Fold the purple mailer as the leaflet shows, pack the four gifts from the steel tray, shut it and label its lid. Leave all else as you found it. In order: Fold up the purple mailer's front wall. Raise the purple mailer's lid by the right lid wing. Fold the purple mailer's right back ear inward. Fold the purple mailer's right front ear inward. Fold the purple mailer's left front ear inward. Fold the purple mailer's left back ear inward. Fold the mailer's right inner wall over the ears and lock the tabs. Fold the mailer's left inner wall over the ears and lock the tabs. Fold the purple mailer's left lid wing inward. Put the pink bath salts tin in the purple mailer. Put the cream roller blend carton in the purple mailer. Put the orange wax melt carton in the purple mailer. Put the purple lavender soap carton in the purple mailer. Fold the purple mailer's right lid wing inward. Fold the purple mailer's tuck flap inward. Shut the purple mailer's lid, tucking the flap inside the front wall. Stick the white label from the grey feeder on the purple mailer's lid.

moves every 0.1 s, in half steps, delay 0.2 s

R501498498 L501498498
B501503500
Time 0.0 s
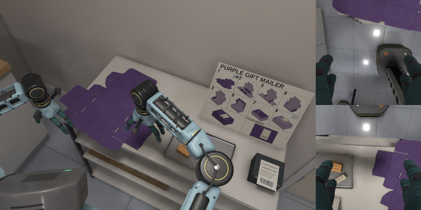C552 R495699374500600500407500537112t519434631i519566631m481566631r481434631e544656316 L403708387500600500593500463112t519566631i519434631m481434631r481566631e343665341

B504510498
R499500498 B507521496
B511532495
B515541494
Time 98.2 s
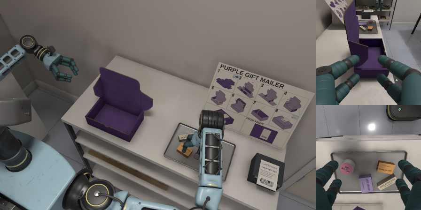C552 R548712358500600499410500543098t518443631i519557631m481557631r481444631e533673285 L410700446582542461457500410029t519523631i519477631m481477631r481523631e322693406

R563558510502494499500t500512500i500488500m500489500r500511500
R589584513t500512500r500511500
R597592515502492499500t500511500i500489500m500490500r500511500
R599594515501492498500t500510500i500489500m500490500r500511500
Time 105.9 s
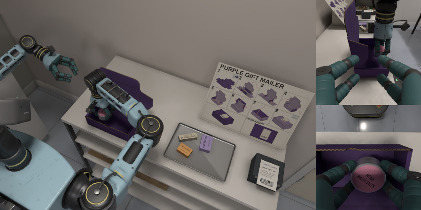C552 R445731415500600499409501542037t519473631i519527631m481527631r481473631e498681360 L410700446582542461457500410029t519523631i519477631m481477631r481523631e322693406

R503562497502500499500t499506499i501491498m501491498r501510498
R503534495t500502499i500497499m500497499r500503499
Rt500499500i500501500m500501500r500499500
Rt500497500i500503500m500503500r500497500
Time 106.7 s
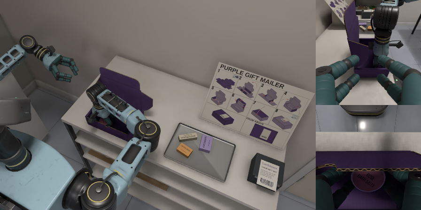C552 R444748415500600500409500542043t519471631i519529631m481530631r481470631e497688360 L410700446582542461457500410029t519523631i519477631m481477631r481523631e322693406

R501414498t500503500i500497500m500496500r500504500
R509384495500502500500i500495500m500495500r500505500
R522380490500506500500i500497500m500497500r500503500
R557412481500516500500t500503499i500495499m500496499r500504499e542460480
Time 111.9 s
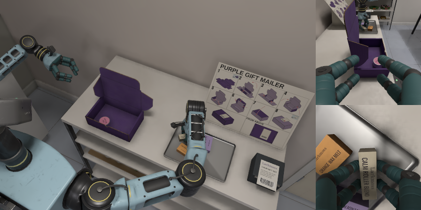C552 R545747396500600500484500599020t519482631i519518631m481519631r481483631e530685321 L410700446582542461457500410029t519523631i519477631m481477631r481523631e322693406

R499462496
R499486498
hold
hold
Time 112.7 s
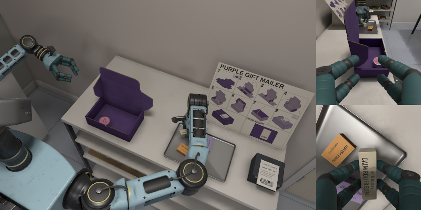C552 R545737396500600500484500599020t519482631i519518631m481519631r481483631e531681320 L410699446582542461457500410029t519523631i519477631m481477631r481523631e322693406

R383446521500458500500
R375462511500458500500
R368478502500458500500
R367490498501458502500
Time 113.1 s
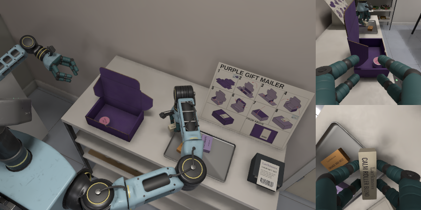C552 R528729400501600500464500593020t519482631i519518631m481519631r481483631e530679323 L410700446582542461457500410029t519523631i519477631m481477631r481523631e322693406

R366496503499458502500
R367498515499456502500e475498554
R369500529499456502500
R375500544500456500500
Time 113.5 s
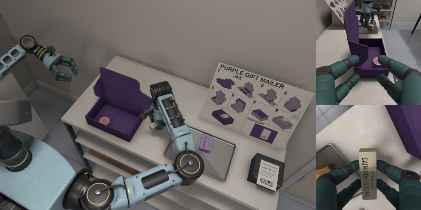C552 R507727401500600500443500582020t519482631i519518631m481519631r481483631e529679327 L410699446582542461457500410029t519523631i519477631m481477631r481523631e322693406

R380500553501458502500
R382500561501458502500
R385500564501458502500
R385502566500458500500
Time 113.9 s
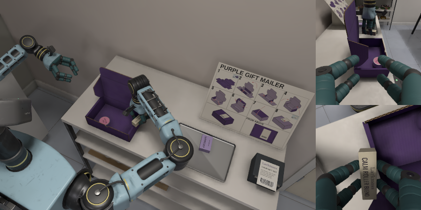C552 R486728409500600500424500565020t519482631i519518631m481519631r481483631e522679339 L410700446582542461457500410029t519523631i519477631m481477631r481523631e322693406

R393510564502462499500
R421538546502472501500e433510551
R455570525502484501500
R486596508
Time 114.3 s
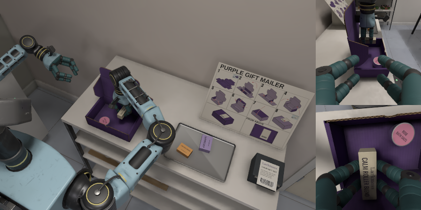C552 R467729420500600499411501546020t519482631i519518631m481519631r481483631e508679354 L410700446582542461457500410029t519523631i519477631m481477631r481523631e322693406

R500602500
R503586497
R501560498t500506498i500489496m500491497r500510497
R501532498t500502499i500496499m500497499r500503499
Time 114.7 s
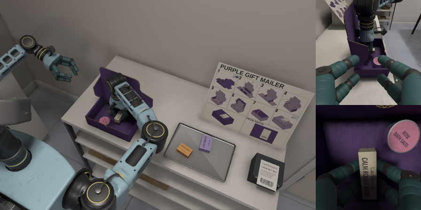C552 R464744423500600499409500542020t519482631i519518631m481519631r481483631e503684357 L410700446582542461457500410029t519523631i519477631m481477631r481523631e322693406

Rt500499500i500501500m500501500r500499500
Rt500497500i500503500m500503500r500497500
Rt500497500i500503500m500503500r500497500
hold
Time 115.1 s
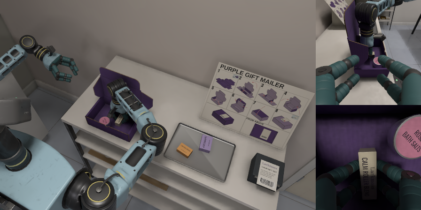C552 R464749423500600500409500542023t519480631i519519632m481520631r481481631e502688357 L410700446582542461457500410029t519523631i519477631m481477631r481523631e321693406

R499492498i500502500m500500499r500498500
R499456498m500499500
R501414496t500495500i500506499m500505500r500494499
R508384492500504500500t500488500i500513499m500513500r500487499e513448501
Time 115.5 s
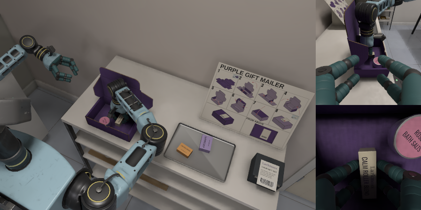C552 R464749423500600500409500542028t519478631i519522632m481522631r481479631e502688357 L410700446582542461457500410029t519523631i519477631m481477631r481523631e322693406

R517380485500510500500r500488500e519444495
R537412476500524500500i500508500m500508500
R557450464500536500500t500497500
R571482456500546500500
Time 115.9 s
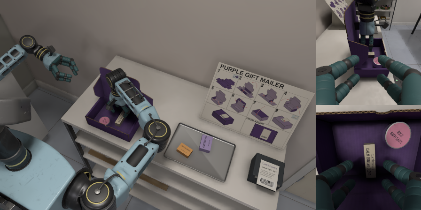C552 R465731422500600500411500545050t519467631i519533631m481533631r481468631e505681356 L410700446582542461457500410029t519523631i519477631m481477631r481523631e322692406

R576494451498550501500
R576498451498550501500
R575500449498550501500
R576500451500550500500
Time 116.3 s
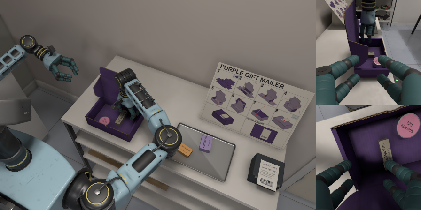C552 R476727415500600501425499566053t519465631i519534631m481534631r481466631e513679349 L410700446582542461457500410029t519523631i519477631m481477631r481523631e322693406

R576500451500550500500e546494440
R576500453500550500500e540496442
R576500453498550501500e536494443
R578498452498550501500
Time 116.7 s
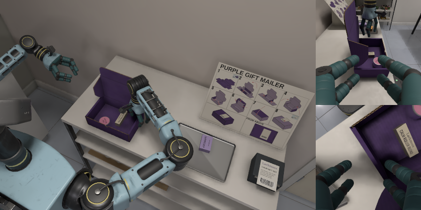C552 R489728407500600501447499585053t519465631i519535631m481534631r481466631e522680339 L410700446582542461457500410029t519523631i519477631m481477631r481523631e322693406

R579498454499550498500
R579498456499550498500
R577500456499550498500
R578500458500550500500
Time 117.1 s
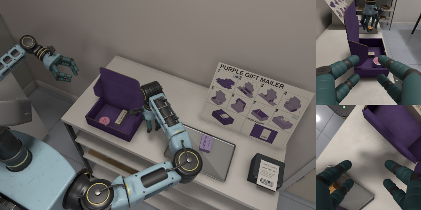C552 R502727399500600501473499596053t519465631i519535631m481534631r481466631e528679329 L410700446582542461457500410029t519523631i519477631m481477631r481523631e322693406

R580500458500550500500
R580500460500550500500
R580500460498550501500
R576506461498550501500
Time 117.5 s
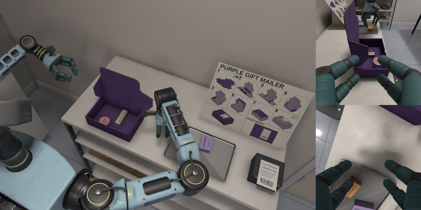C552 R515728393500600501502499600053t519465631i519535631m481534631r481466631e532679319 L410700446582542461457500410029t519523631i519477631m481477631r481523631e322693406

R575512461500550500500
R571524462499550498500
R568534461499550498500
R564544462499550498500e503502466
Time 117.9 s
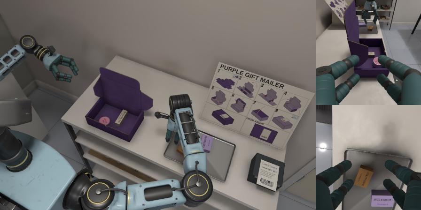C552 R528729386499600500531500595053t519465631i519535631m481534631r481466631e533679311 L410700446582542461457500410029t519523631i519477631m481477631r481523631e322693406

R559546465500546500500
R541534475500532500500
R521518486
R507506494499506498500
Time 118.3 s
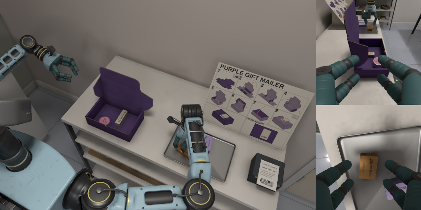C552 R538736381500600500556500583053t519465631i519535631m481534631r481466631e534680304 L410699446582542461457500410029t519523631i519477631m481477631r481523631e322693406

hold
hold
hold
R497520495502498499500
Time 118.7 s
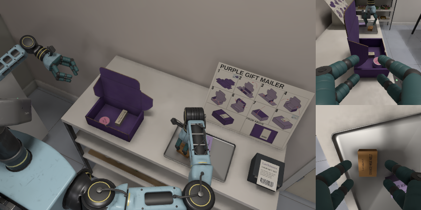C552 R540737380500600500560500580053t519465631i519535631m481534631r481466631e534680303 L410700446582542461457500410029t519523631i519477631m481477631r481523631e322693406

R496542493502496499500
R496552493
R497546497
R498540499
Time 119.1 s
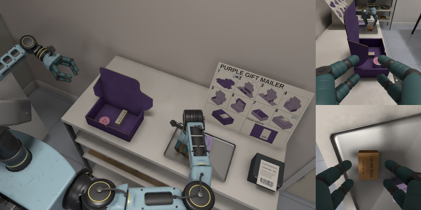C552 R540742379500600500559500581053t519465631i519535631m481534631r481466631e534681303 L410699446582542461457500410029t519523631i519477631m481477631r481523631e322693406

R499534498
R499524498
R499512498
hold
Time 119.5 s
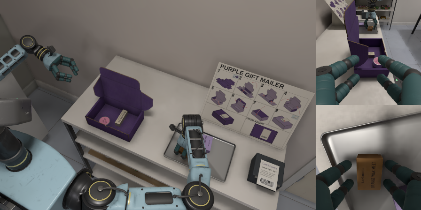C552 R539748379500600500558500581053t519465631i519535631m481534631r481466631e534683303 L410700446582542461457500410029t519523631i519477631m481477631r481523631e322693406

Rt500505500i500495500m500495500r500505500
hold
Rt500505500i500495500r500505500
Rt500505500i500495500m500495500r500505500
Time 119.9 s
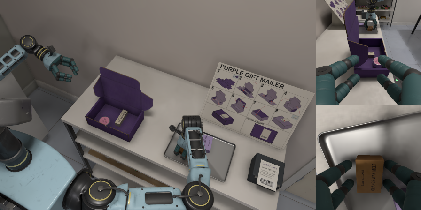C552 R539749379500600500558499581049t519468631i519533631m481532631r481467631e534683303 L410699446582542461457500410029t519523631i519477631m481477631r481523631e322693406

Rt500505500i500495500m500495500r500506500
Rt500505500i500495500r500506500
Rt500501500i500498500m500499500r500502500
Rt500504499i500493498m500493499r500507498
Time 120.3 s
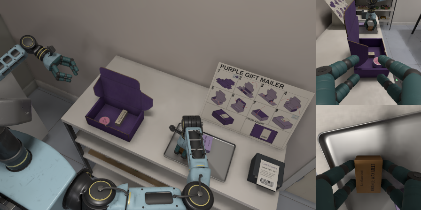C552 R539749379500600500558499581039t519473631i519528631m481528631r481473632e534683303 L410699446582542461457500410029t519523631i519477631m481477631r481523631e322693406

Rt500507498i500487497m500488497r500512497
Rt500509497i500485496m500486496r500514496
R499496498
R499488498t500508498
R499472498
R498444499
R498422499
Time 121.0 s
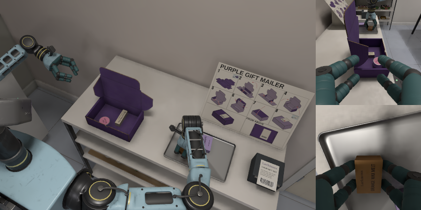C552 R540749379500600500558499581036t519474630i519527631m481527631r481474631e534683303 L410699446582542461457500410029t519523631i519477631m481477631r481523631e322693406

R499434498
R499462498
hold
hold
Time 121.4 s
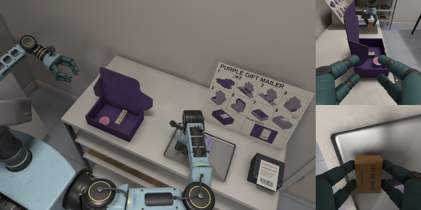C552 R539739379501600501558499581036t519474631i519527631m481527631r481474631e534681302 L410699446582542461457500410029t519523631i519477631m481477631r481523631e322693406

R499498498
hold
hold
hold
hold
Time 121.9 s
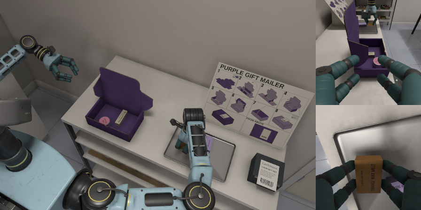C552 R539737379500600500558499581036t519474631i519527631m481527631r481474631e534681302 L410699446582542461457500410029t519523631i519477631m481477631r481523631e322693406

hold
R474484511500484500500
R447468525500468500500
R427456536500456500500e497490544
R418456543500452500500e496486553
R416460543500450500500e494490553
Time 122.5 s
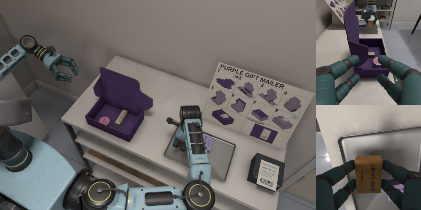C552 R535735381500600500550499587036t519474631i519527631m481527631r481474631e534680304 L410699446582542461457500410029t519523631i519477631m481477631r481523631e322693406

R414468544500450500500
R414478542501450502500
R412486542501450502500
R410492543501450502500
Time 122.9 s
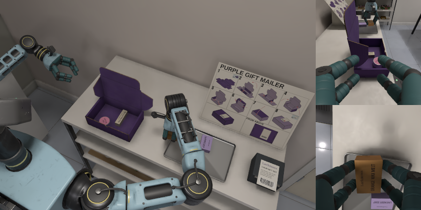C552 R521728389501600500523500597036t519474631i519527631m481527631r481474631e533679312 L410700446582542461457500410029t519523631i519477631m481477631r481523631e322693406

R408496543500450500500
R408498543500450500500
R409500545500450500500e471498568
R409500545501450502500
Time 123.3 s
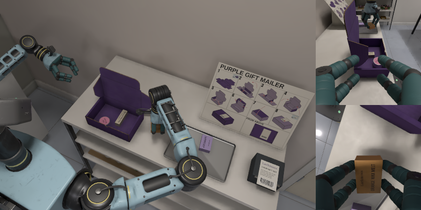C552 R506727397500600500494500600036t519474631i519527631m481527631r481474631e530680323 L410700446582542461457500410029t519523631i519477631m481477631r481523631e322693406

R411498547501450502500
R411498547501450502500
R412498549502450499500
R412498549502450499500
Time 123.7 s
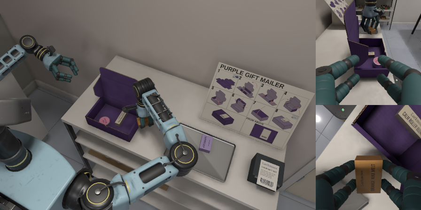C552 R491727405500600500466500594036t519474631i519527631m481527631r481474631e525679334 L410700446582542461457500410029t519523631i519477631m481477631r481523631e322692406

R412498549502450499500
R412498549501450502500
R412500549501450502500
R412500549502450501500e427490561
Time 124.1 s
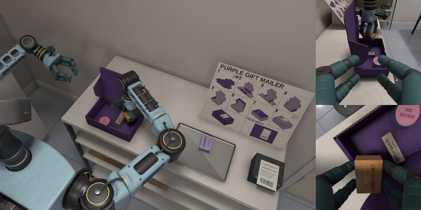C552 R476727414500600500440500580036t519474631i519527631m481527631r481474631e516679346 L410700446582542461457500410029t519523631i519477631m481477631r481523631e322692406

R412500549502452499500
R414500548502452499500
R417504547502452499500
R435534536502462501500
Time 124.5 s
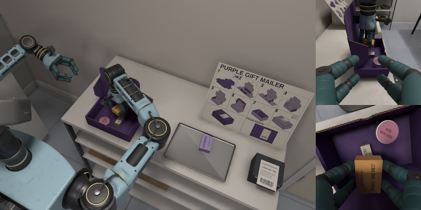C552 R462728422500600499420500560036t519474631i519527631m481527631r481474631e504678357 L410700446582542461457500410029t519523631i519477631m481477631r481523631e322693406

R458568522502476501500
R480598510502488501500
R494606502
R499588498
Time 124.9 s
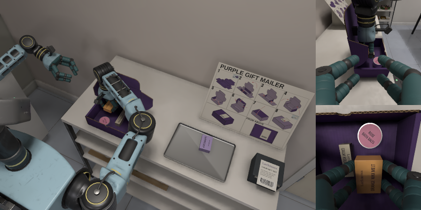C552 R451734429500600499410500543036t519474631i519527631m481527631r481474631e492680363 L410700446582542461457500410029t519523631i519477631m481477631r481523631e322693406

R501562496t500505499i500490498m500490498r500510498
R501534498t500502499i500496499m500497499r500503499
Rt500499500i500501500m500501500r500499500
Rt500497500i500503500m500503500r500497500
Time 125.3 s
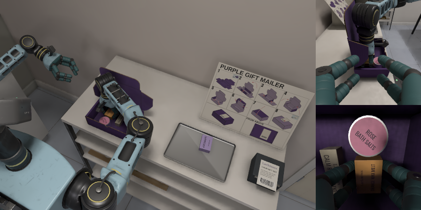C552 R450748429500600500409500541037t519474631i519527631m481527631r481474631e490687363 L410700446582542461457500410029t519523631i519477631m481477631r481523631e322693406

Ri500503500m500503500r500497500
Rt500498500
R501490496m500501500r500498500
R501454496t500499500e505474503
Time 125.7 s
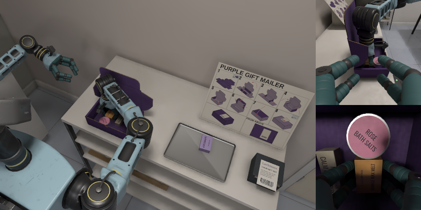C552 R451750429500600500409500542043t519471631i519530631m481530631r481471631e490688363 L410700446582542461457500410029t519523631i519477631m481477631r481523631e322693406

R503412497t500494500i500506500m500506500r500494500e509454504
R511382493500504500500t500482500i500518500m500518500r500482500e514442505
R524378483500510500500t500478500i500521500m500521500r500479500e528448495
R559412464500522500500t500484500e561464473
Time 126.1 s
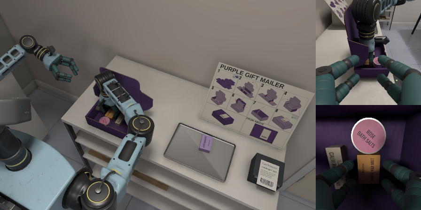C552 R451741429500600501409499542050t519467631i519533631m481533631r481467631e491685363 L410700446582542461457500410029t519523631i519477631m481477631r481523631e322693406

R592452442498534501500m500509500
R618484429498544501500
R628496422498548501500
R630500422498550501500
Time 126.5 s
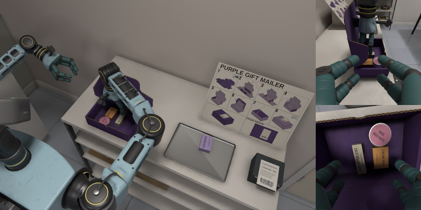C552 R460727423500600501415499553087t519448631i519551631m481551631r481449631e500678359 L410700446582542461457500410029t519523631i519477631m481477631r481523631e322692406

R630500420498550499500r500499500
R630500422498550499500e578498406
R631500425498550499500
R636500435498552501500
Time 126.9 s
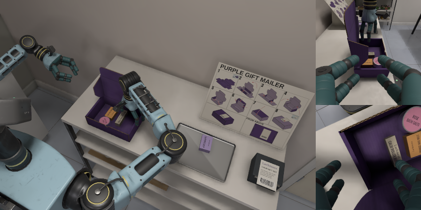C552 R482727411500600501433499575088t519448631i519552631m481553631r481448631e517680345 L410700446582542461457500410029t519523631i519477631m481477631r481523631e321692406

R640502444498552501500
R644502457498552501500
R644500467500550500500
R645500476499550498500
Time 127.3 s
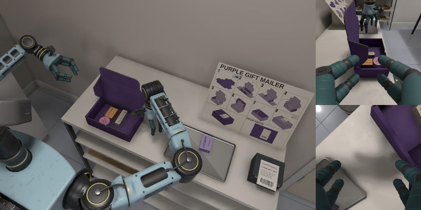C552 R504727400499600501458499591088t519448631i519552631m481553631r481448631e528679329 L410699446582542461457500410029t519523631i519477631m481477631r481523631e322693406

R646500480499548498500e511492470
R647500483499548498500e506490484
R647502483499550498500e502492493
R645514476499550498500e501498498
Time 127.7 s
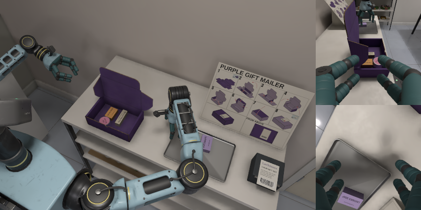C552 R528727396499600500485500599088t519448631i519552631m481553631r481448631e531679320 L410699446582542461457500410029t519523631i519477631m481477631r481523631e322693406

R639528471499550498500
R633544462499548498500
R622552461501546498500
R585540469501534498500
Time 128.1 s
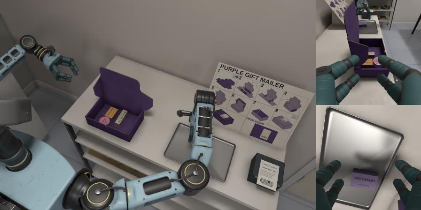C552 R552730393499600500514500599088t519448631i519552631m481553631r481448631e532678319 L410700446582542461457500410029t519523631i519477631m481477631r481523631e322693406

R545522482
hold
hold
R498498501499500498500
